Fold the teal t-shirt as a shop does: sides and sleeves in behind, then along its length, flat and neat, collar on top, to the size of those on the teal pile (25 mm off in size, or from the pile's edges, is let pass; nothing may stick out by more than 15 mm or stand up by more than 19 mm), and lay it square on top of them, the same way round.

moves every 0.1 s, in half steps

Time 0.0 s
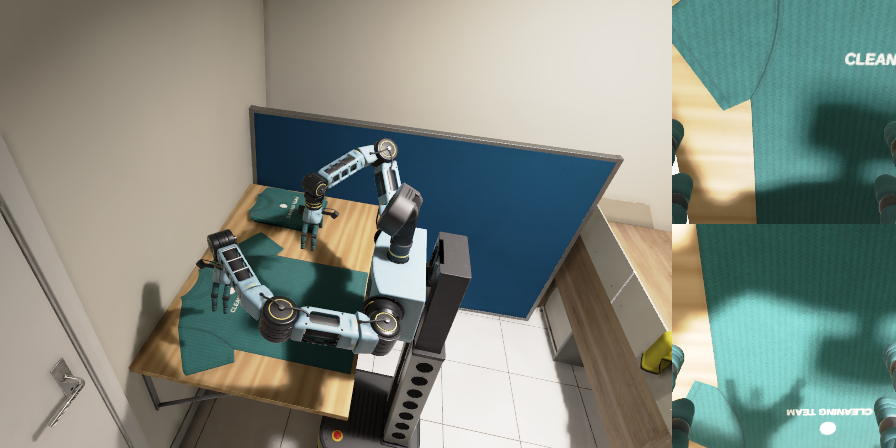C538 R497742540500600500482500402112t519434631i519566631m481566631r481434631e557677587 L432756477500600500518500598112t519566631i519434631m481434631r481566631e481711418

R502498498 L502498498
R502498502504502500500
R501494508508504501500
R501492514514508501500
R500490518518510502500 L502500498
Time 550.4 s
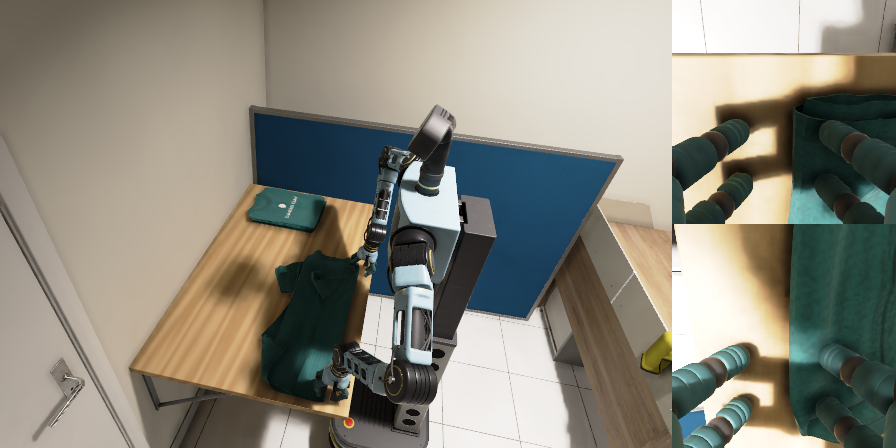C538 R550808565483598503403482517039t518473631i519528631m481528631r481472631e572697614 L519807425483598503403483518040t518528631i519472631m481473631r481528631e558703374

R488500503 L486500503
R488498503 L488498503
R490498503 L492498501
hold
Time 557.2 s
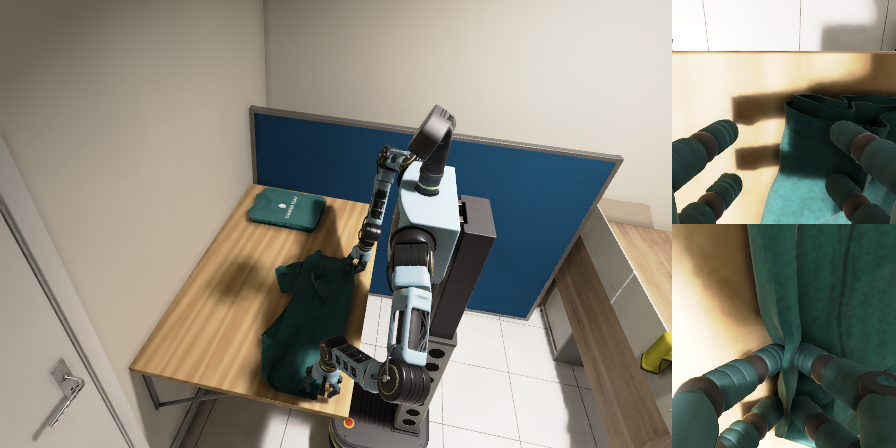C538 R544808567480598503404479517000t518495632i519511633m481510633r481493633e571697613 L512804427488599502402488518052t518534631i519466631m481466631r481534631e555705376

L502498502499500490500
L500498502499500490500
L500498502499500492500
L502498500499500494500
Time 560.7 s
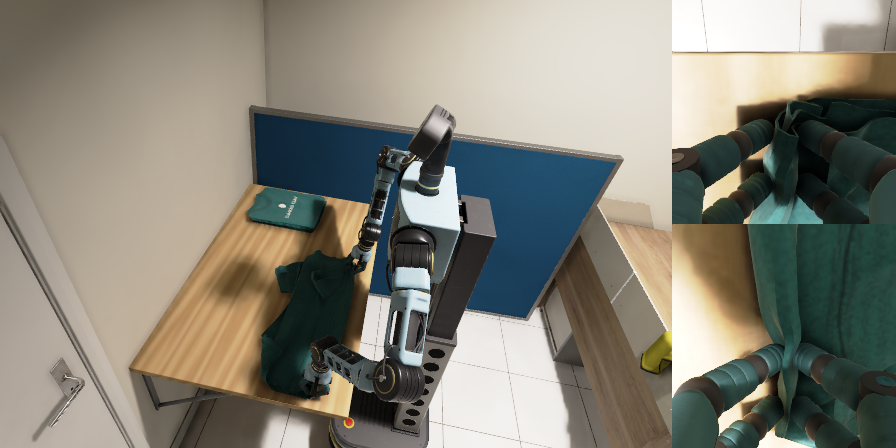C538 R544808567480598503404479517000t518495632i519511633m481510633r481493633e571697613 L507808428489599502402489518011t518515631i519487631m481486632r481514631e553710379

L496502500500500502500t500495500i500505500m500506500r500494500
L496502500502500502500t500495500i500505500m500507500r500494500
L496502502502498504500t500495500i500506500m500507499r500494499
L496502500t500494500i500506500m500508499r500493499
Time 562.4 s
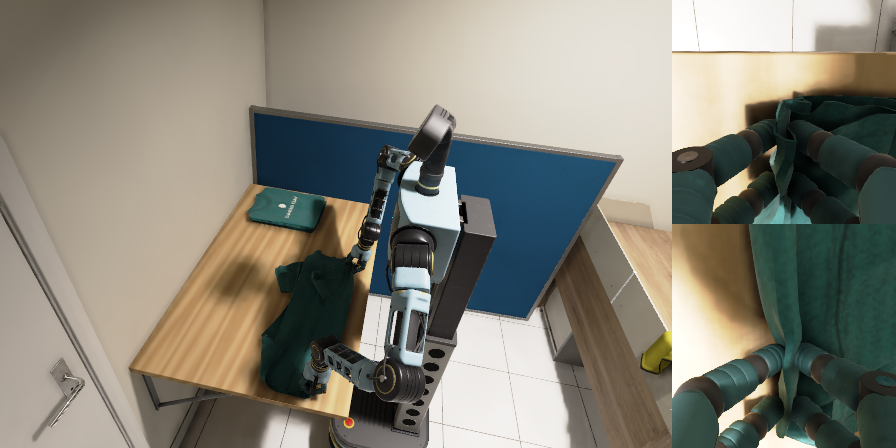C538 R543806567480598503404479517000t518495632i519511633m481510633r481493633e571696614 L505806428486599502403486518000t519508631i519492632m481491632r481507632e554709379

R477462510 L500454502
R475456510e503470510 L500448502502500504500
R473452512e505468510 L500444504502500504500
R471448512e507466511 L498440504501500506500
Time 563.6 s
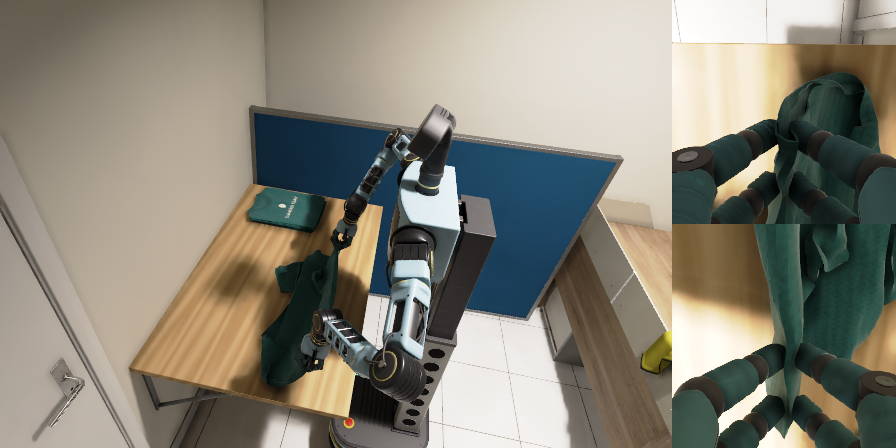C538 R524778572478598504404478517000t518495632i519511633m481510633r481493633e577681619 L500774430477597504404477517000t519508631i519492632m481491632r481507632e548686370

R453420510501500506500 L455422508501500506500
R451418510501500506500 L449422510
R451418510501500506500 L443420511501500506500
R449416510501500506500 L439420513501502506500
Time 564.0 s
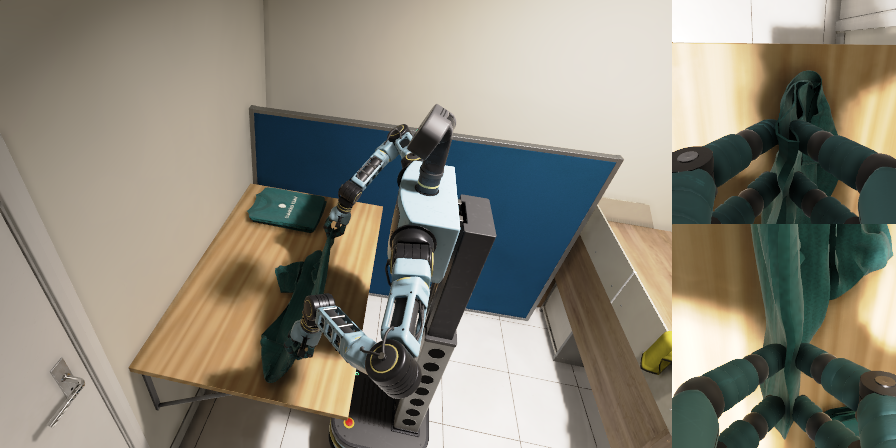C538 R516764574475597505405475517000t518495632i519511633m481510633r481493633e579677619 L491761432474597504405474517000t519508631i519492632m481491632r481507632e545682369

R447416510501502506500 L435420513501502506500
R445416509501500506500 L435420513501500506500
R443416509501500508500 L433420512501500508500
R441416511501500508500 L435420513501500508500
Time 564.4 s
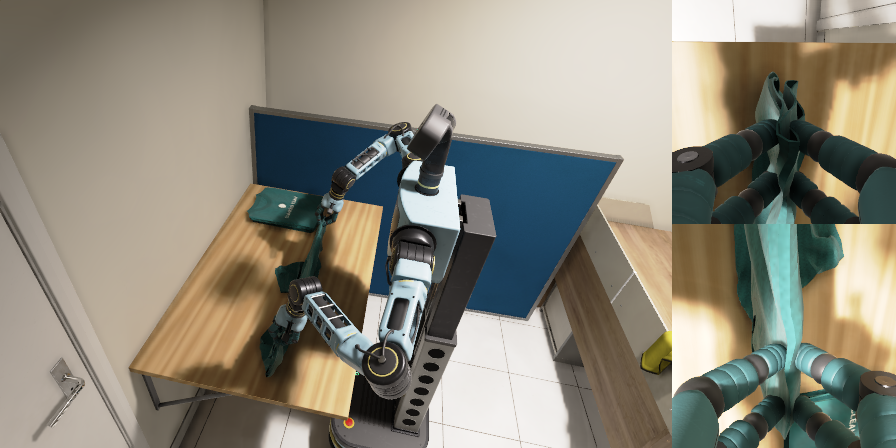C538 R506749576472596505406471517000t518495632i519511633m481510633r481493633e578675619 L479747434471596505406471517000t519508631i519492632m481491632r481507632e542687371

R437416513501500508500 L435420513501500510500
R435418513501500510500 L435420513501500510500
R433418512501500510500e466482499 L435420513501500510500
R433418514503500510500e464480497 L433420512501500510500
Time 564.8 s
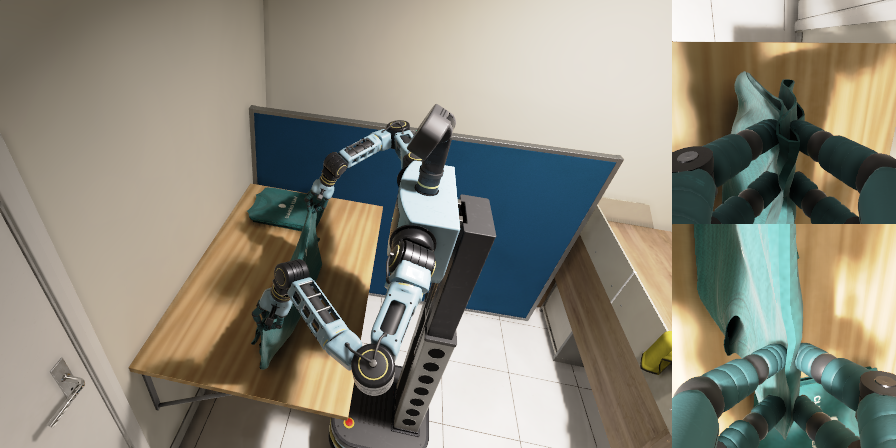C538 R495735578467594506407466516000t518495632i519512633m481510633r481493633e574673619 L467733436466594506407466517000t519508631i519492632m481491632r481507632e536694376

R431418514503500512500e462480497 L433420512501500512500
R431420514503500512500e461484491 L431422512503500512500
R429420514501502512500e459482490 L429422514503500512500
R427422514501500510500 L429426514501500512500
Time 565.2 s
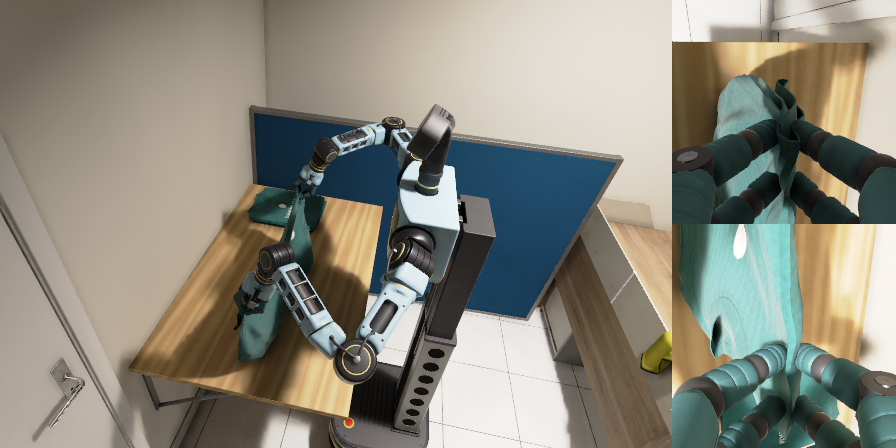C538 R482721580461592507410461516000t518495632i519512633m481510633r481493633e568669618 L455720438461592507410460516000t519508631i519492632m481491632r481508632e526697383

R427424514501500512500 L429428514501500512500
R427428514503500512500 L429432514501500512500
R427432514503500512500r500544461 L427434514503500512500
R427436514503500510500 L429438514503500512500
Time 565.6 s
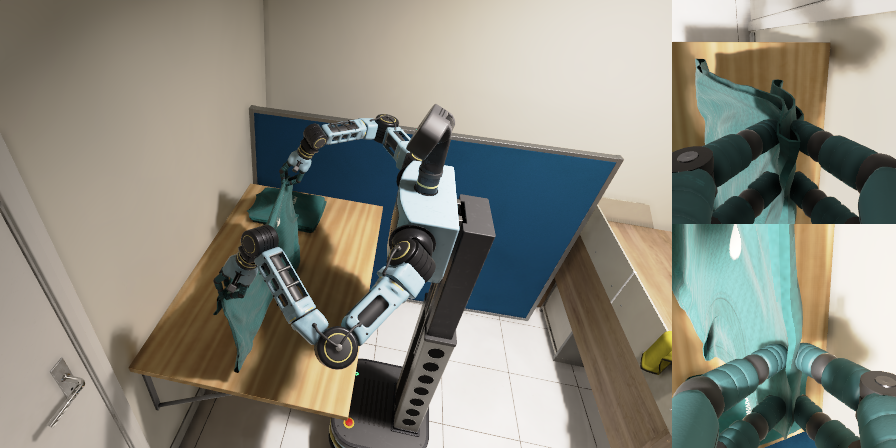C538 R469709583456589508412455516000t518495632i519512633m481510633r481493633e560666616 L442708441456589508412455516000t519508631i519492632m481492632r481508632e516696391

R427440514503500512500 L429440514501500512500
R427444514503500512500 L429446512501500512500m500544463
R427448514503500512500e454480476 L429450512501500512500
R429450512503500512500 L429454512503500512500
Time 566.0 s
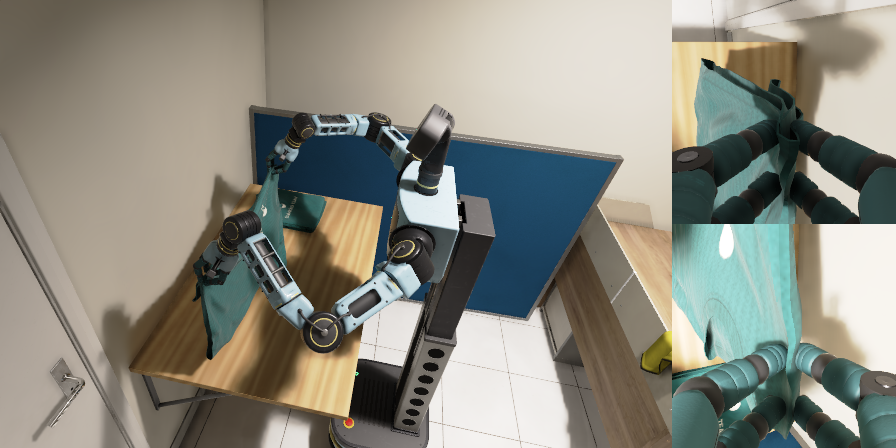C538 R455699585451587509415450515000t518495632i519512633m481510633r481493633e551664612 L429699443451587509415450516000t519508631i519492632m481492632r481508632e507692398

R429452512503500514500 L429456512503500514500
R431456512503502514500 L431458512503498514500
R431460514503502514500 L433462512503498514500
R433462512503500512500 L435464513503500514500
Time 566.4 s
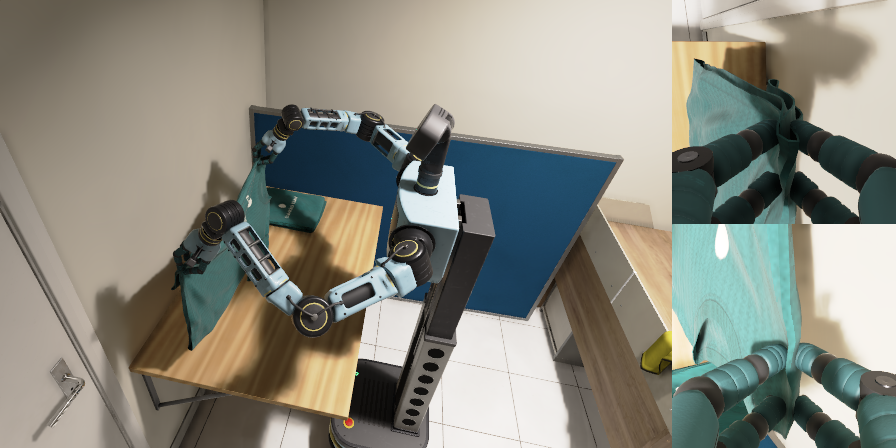C538 R442692587445583510418444515000t518496632i519512633m481510633r481494633e544661607 L416692445445583510418444515000t519508631i519492632m481492632r481508632e502687405

R435466513503500512500 L435468513501500512500
R437468511503500512500 L437470511501500512500
R441472511503500512500 L441472509501500512500
R443474511503500510500 L445474509501500512500
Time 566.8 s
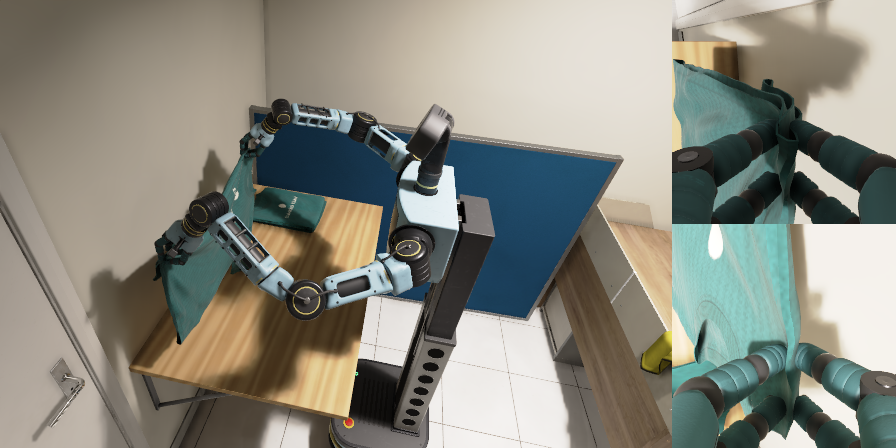C538 R431687589440579511422439514000t518496632i519512633m481510633r481494633e537660602 L405686448440580511422439515000t519508631i519492632m481492632r481508632e497681413

R447476512501500510500 L447476508503498510500
R451478510501500510500 L451480508503498510500
R455480510501500510500 L455484506
R459482509503502508500 L461486507501500508500
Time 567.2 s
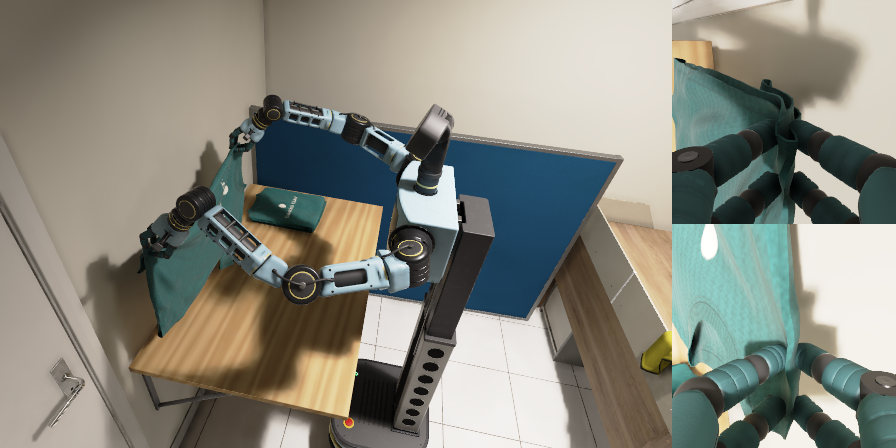C538 R421683591436576511425436513000t518496632i519512633m481510633r481494633e531659595 L395683449437577512425436513000t519508631i519492632m481492632r481508632e495676419

R465486507 L465488505501500508500
R480490504501500506500 L480490502
R492494501502500504500
hold
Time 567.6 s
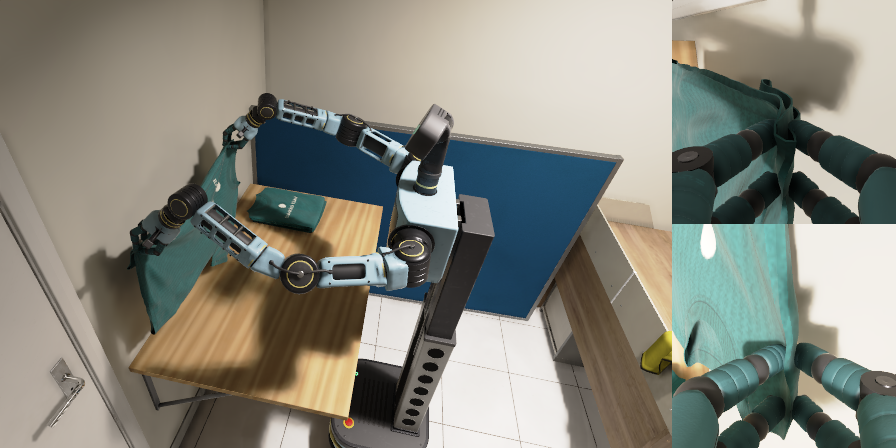C538 R416681592434575512427433513000t518496632i519512633m481510633r481494633e527658591 L390681450435575512427433513000t519508631i519492632m481492632r481508632e494672423

L504498500
R506498499
hold
hold
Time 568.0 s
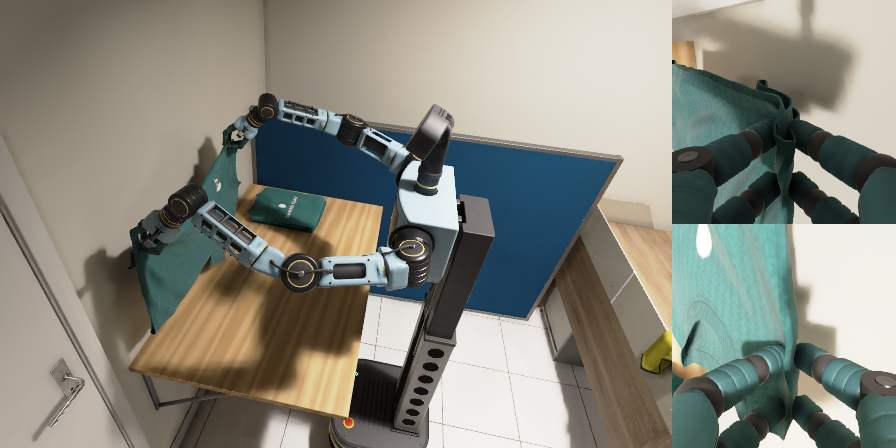C538 R416681592434574512427433513000t518496632i519512633m481510633r481494633e527658591 L390681450434574512427433513000t519508631i519492632m481492632r481508632e494672423

hold
hold
hold
hold
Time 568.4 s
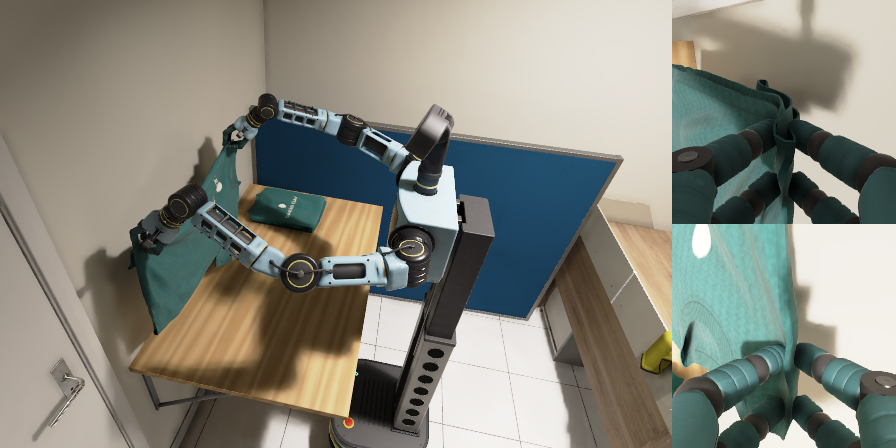C538 R416681592434574512427433513000t518496632i519512633m481510633r481494633e527659591 L390681450434574512427433513000t519508631i519492632m481492632r481508632e494672423

hold
hold
hold
hold
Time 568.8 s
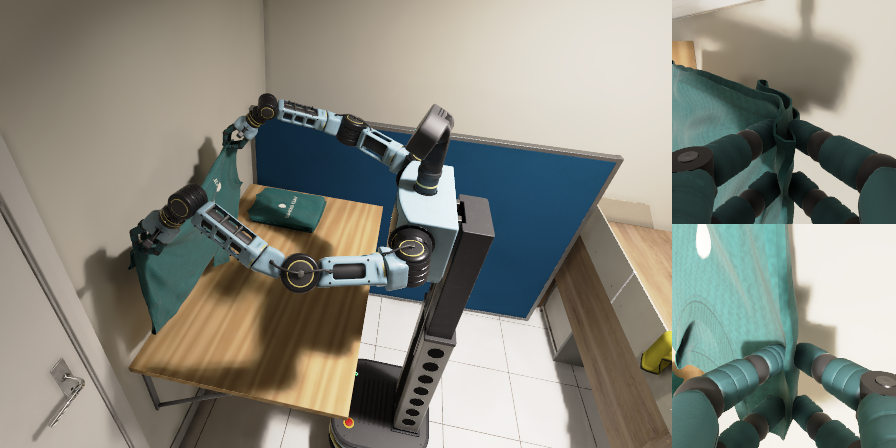C538 R416681592434574512427433513000t518496632i519512633m481510633r481494633e527659591 L390681450434574512427433513000t519508631i519492632m481492632r481508632e494672423

hold
hold
hold
hold
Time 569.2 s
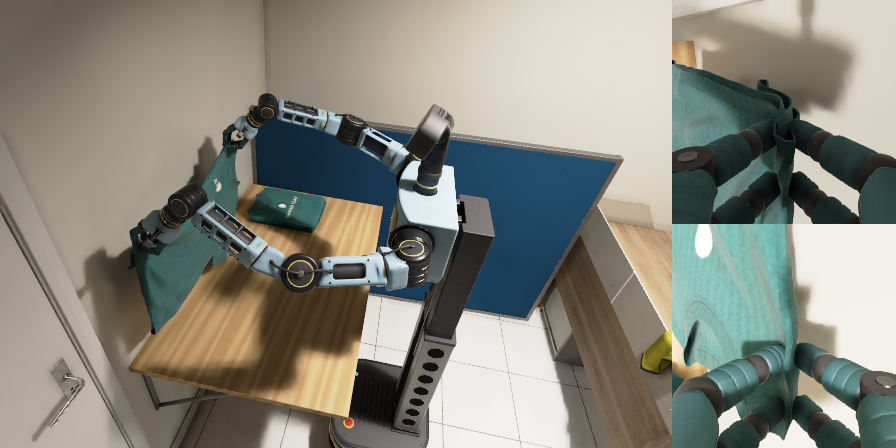C538 R416681592434574512427433513000t518496632i519512633m481510633r481494633e527659591 L390681450434574512427433513000t519508631i519492632m481492632r481508632e494672423

hold
hold
hold
hold
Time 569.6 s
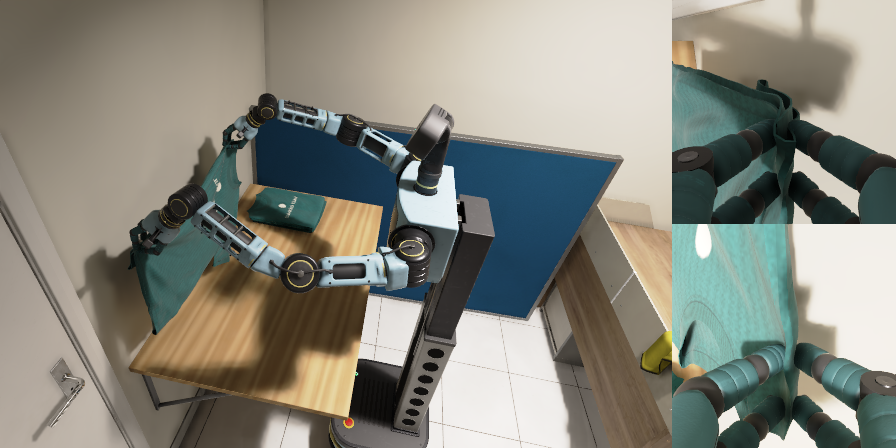C538 R416681592434574512427433513000t518496632i519512633m481510633r481494633e527659591 L390681450434574512427433513000t519508631i519492632m481492632r481508632e494672423

hold
hold
R512504497 L512504497
R520510496e511500515 L522510496
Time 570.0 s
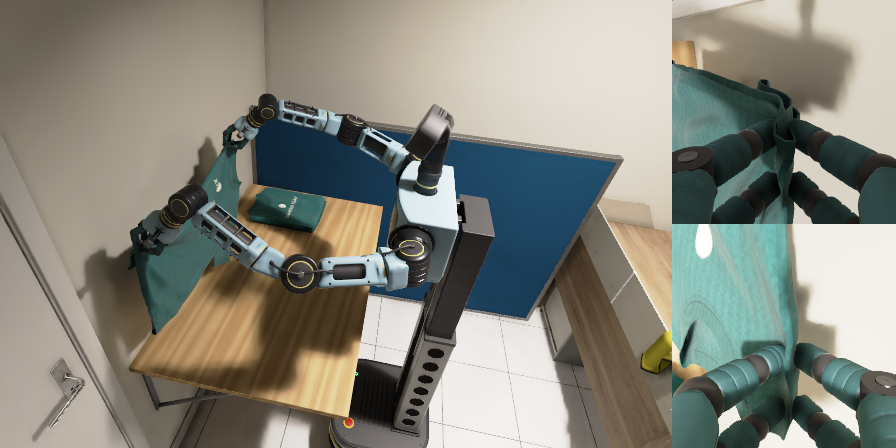C538 R416682592434574512427433513000t518496632i519512633m481510633r481494633e527659591 L390682450434574512427433513000t519508631i519492632m481492632r481508632e494672423

R529516494498500498500 L531516495498500500500
R533516493 L533518493498500498500
R537520493 L535520493
R539524495500500498500 L537524493
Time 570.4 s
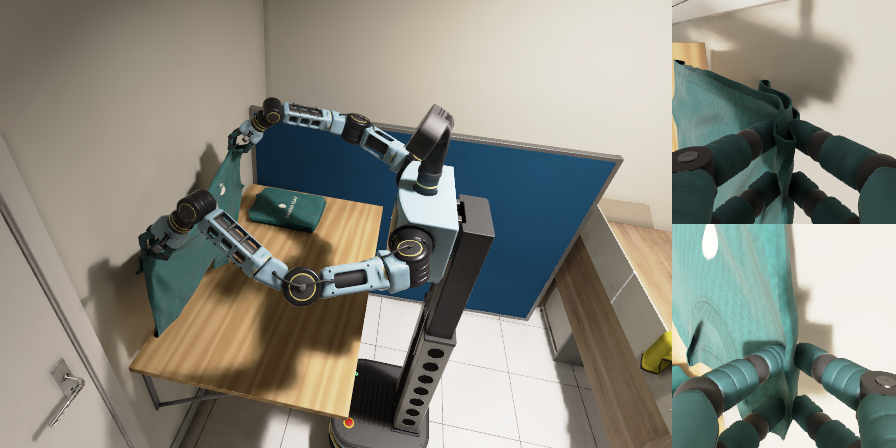C538 R421685591435575512426434513000t518496632i519512633m481510633r481494633e531659596 L396685449435575511426434514000t519508631i519492632m481492632r481508632e495678418

R539526495 L539526493500500498500
R541528493498500496500 L541528493500500496500
R541530491 L541530491e514534477
R541534491498500496500 L541534491500500496500e514534479
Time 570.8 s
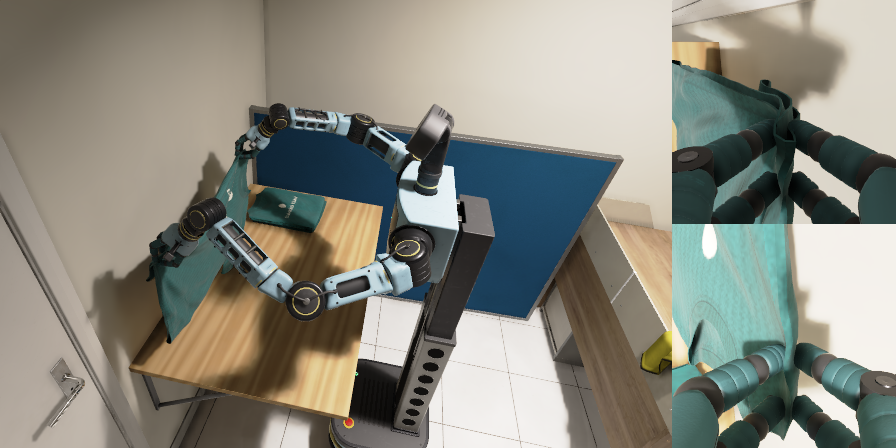C538 R428690590436576512425435514000t518496632i519512633m481510633r481494633e536661601 L402690448436576511425435513000t519508631i519492632m481492632r481508632e498683412

R541538491499500494500 L541538491499500494500
R541540491499500494500 L541540491499500494500
R541544491499500492500 L541544491499500492500
R543548492499500492500 L541548491499500492500
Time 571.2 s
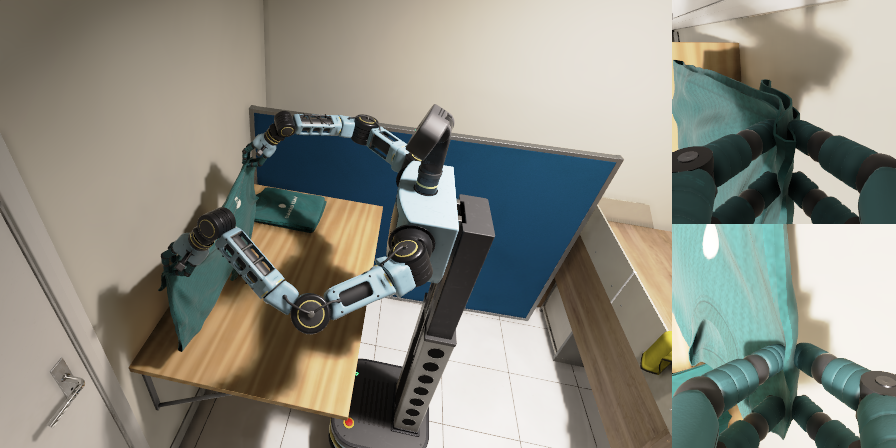C538 R434698589439578511423438514000t518496632i519512633m481510633r481494633e540664605 L409697447439578511423438514000t519508631i519492632m481492632r481508632e501689408

R543550494499500490500 L541552491499500490500
R543552494497500490500 L543554492499500490500
R543554492497500490500e515512511 L543554492499502490500
R545556492497500492500e515508511 L545554492499502490500
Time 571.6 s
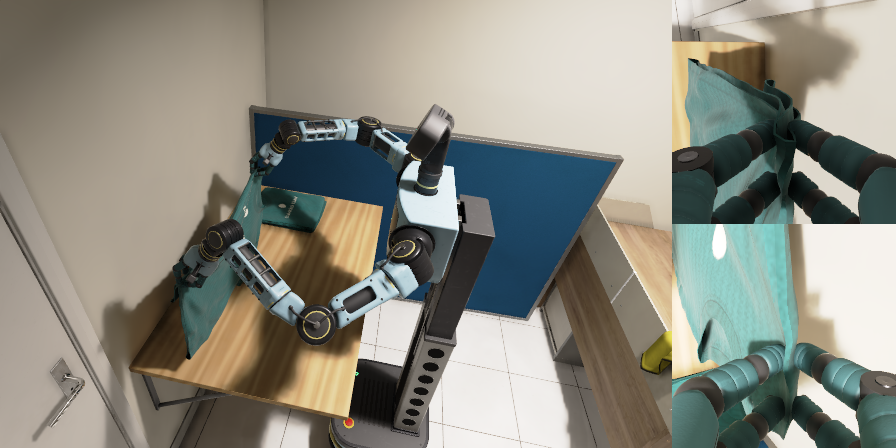C538 R441707588444582510419443515000t518496632i519512633m481510633r481494633e544667608 L415707446443582510419443514000t519508631i519492632m481492632r481508632e505694403

R547556490499500490500 L547554490497500490500
R549554492499500490500 L549554490497500490500
R553552490499500490500 L553552488497500490500
R557552491497500490500 L555552489499500490500
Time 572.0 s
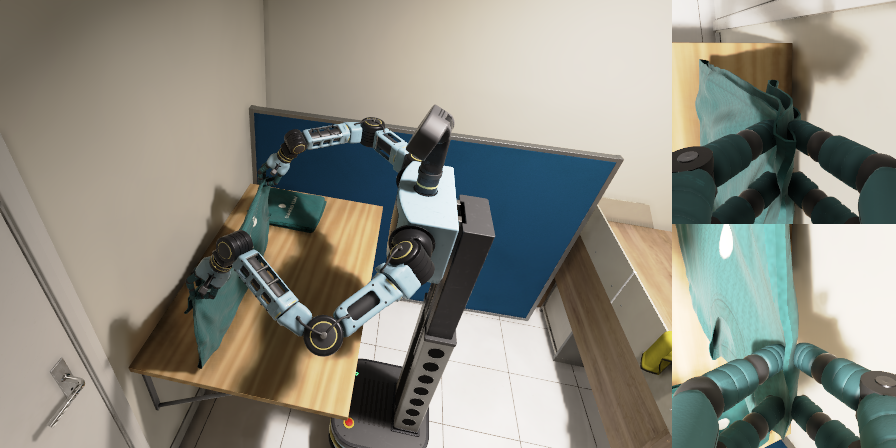C538 R449717586448585510416447515000t518496632i519512633m481510633r481493633e548668611 L424717444448585509416448515000t519508631i519492632m481492632r481508632e510698398

R559550489497500490500 L559550489499500488500
R561548489497500488500 L563548489499500488500
R565546487497500488500 L565548487497500488500
R567546488497500488500 L567548488497500488500
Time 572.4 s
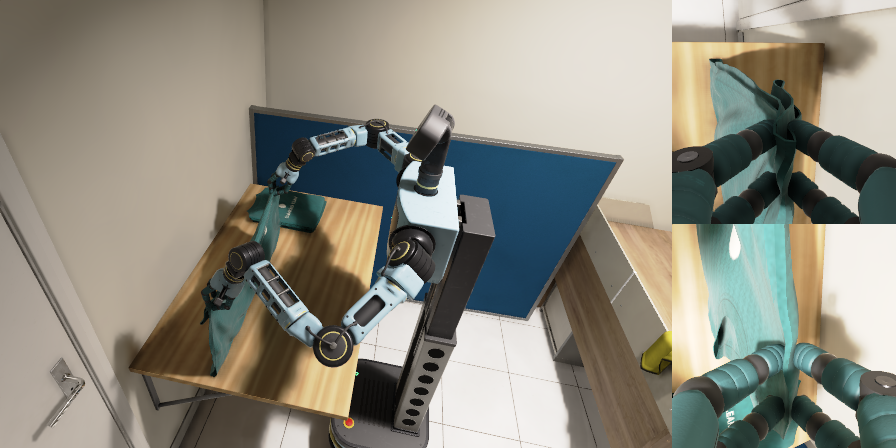C538 R460725584454588508413453516000t518496632i519512633m481510633r481493633e553671613 L434725442454588508413453516000t519508631i519492632m481492632r481508632e516700393

R569548488497500488500 L567548488497500488500
R569548488497500488500 L569546488499500488500
R569548486497500488500 L569546486499500488500
R569546486497500488500 L569546486497500486500
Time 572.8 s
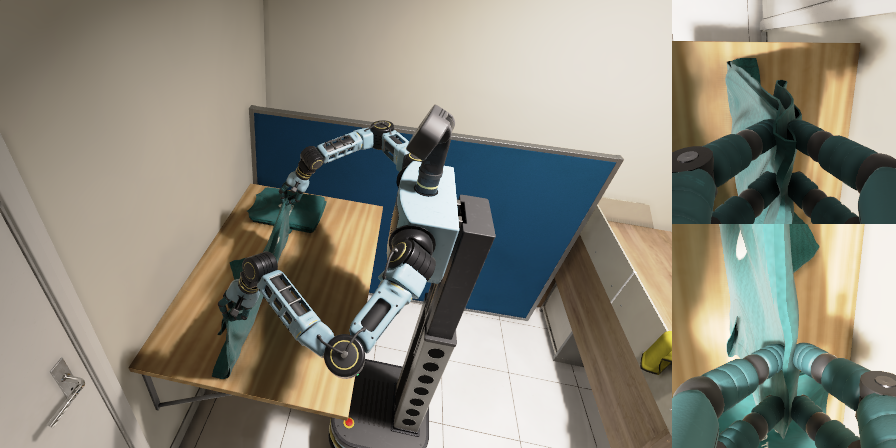C538 R471734582460591507410459517000t518495632i519512633m481510633r481493633e559673616 L446734440460591507410459516000t519508631i519492632m481492632r481508632e523701387

R569548488497500488500 L569548486497500486500e536504477
R567550488497500488500 L569550486497500486500
R567552488499500488500 L567552486499500488500
R567550488499500490500 L567552486499500490500
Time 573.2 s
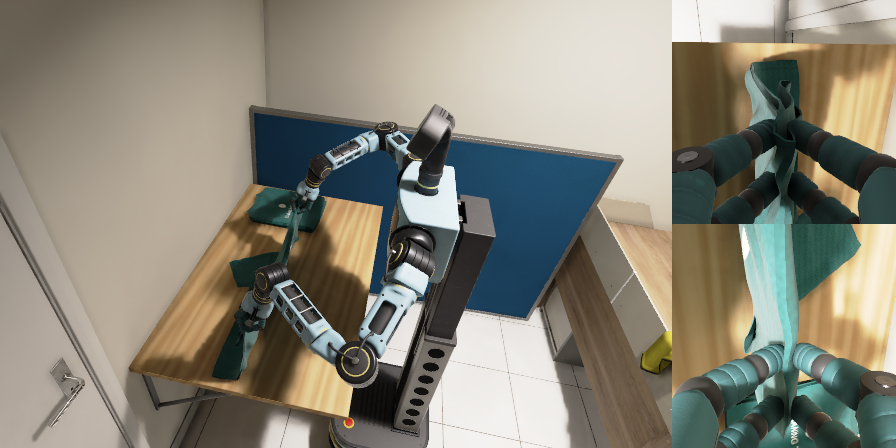C538 R483743580466594506408466517000t518495632i519512633m481510633r481493633e564674617 L457742438467594506407466516000t519508631i519492632m481492632r481508632e529701382

R567550486499500490500 L567552488499500492500
R567550488499500492500 L567552488499500492500
R567552488499500492500 L567552488499500492500
R567552488499500492500 L567552488499502490500
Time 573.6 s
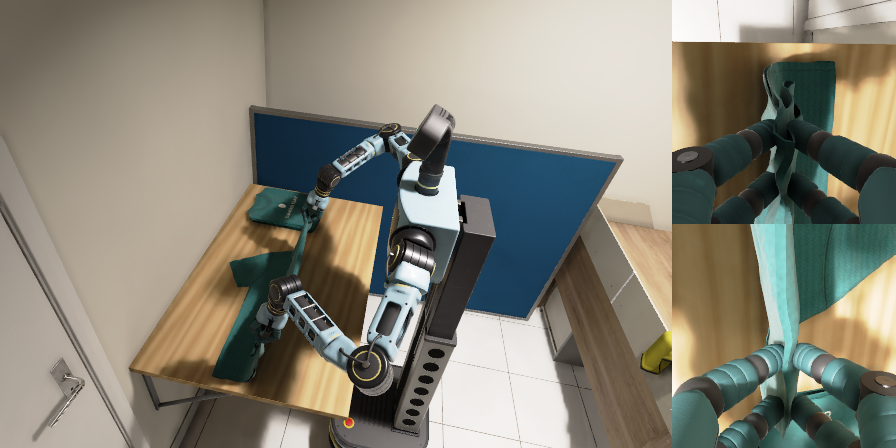C538 R494752578471595506406470517000t518495632i519512633m481510633r481493633e569676618 L468752436471595505406470517000t519508631i519492632m481491632r481508632e536698377

R565552487497500492500 L565550487497500492500
R565552487497500490500 L563552487497500492500
R563552489 L563552487499500492500
R561552489499500492500e510504501 L561552487499500492500
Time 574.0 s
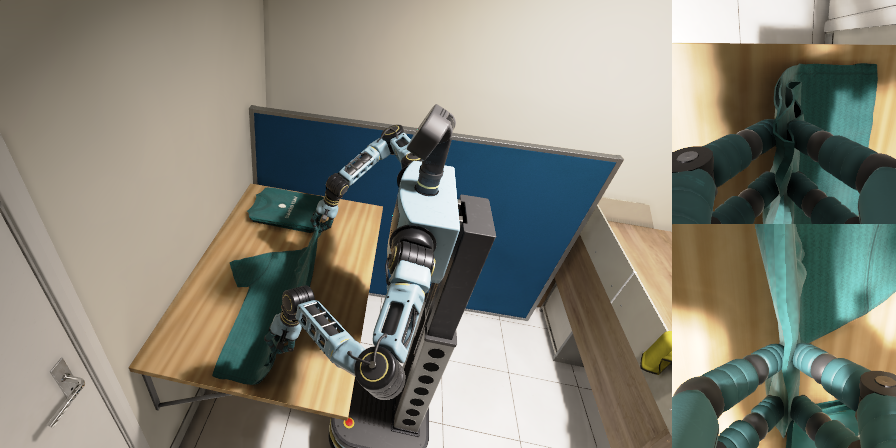C538 R505761576475597504405475517000t518495632i519511633m481510633r481493633e573678619 L479761434475597504405475517000t519508631i519492632m481491632r481508632e541695374

R559552489499500492500 L559552489499500492500
R557552489499500492500 L557552489499500492500
R557552489 L555552489
R555552491498500496500 L555552489498500496500
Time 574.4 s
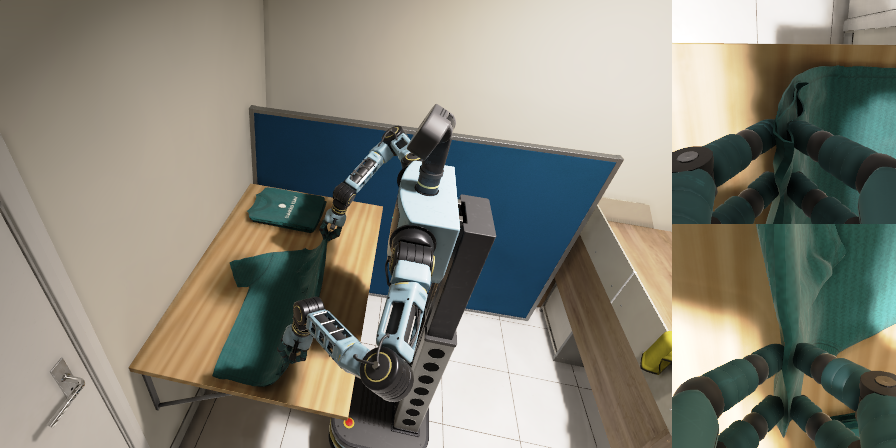C538 R515770574479598504404479518000t518495632i519511632m481510633r481493633e574679619 L489770432479598503404479517000t519508631i519492632m481491632r481507632e544693372

R553552490 L555552491500500496500
R551552490498500496500 L551552490
R549552490 L549552490
R547552492 L547552490498500498500
